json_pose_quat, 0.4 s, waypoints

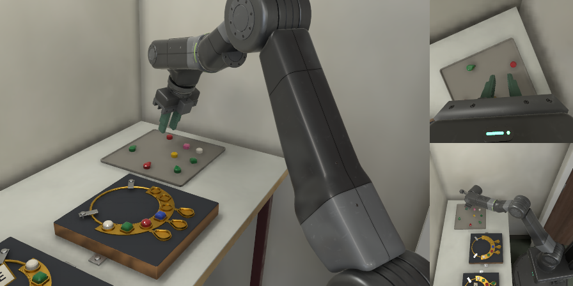R 603 -466 863, 34 -15 -93, -42 -91 0, 26. Base. Camera 150 451 1286, 30 -86 -42, -94 -35 5
{"arm": {"position": [0.603, -0.466, 0.863], "rotation": [0.039, 0.959, -0.212, 0.185], "gripper": 0.026}, "base": [0.000, 0.000, 0.000]}

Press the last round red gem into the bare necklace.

{"arm": {"position": [0.624, -0.513, 0.844], "rotation": [0.043, 0.954, -0.230, 0.185]}}
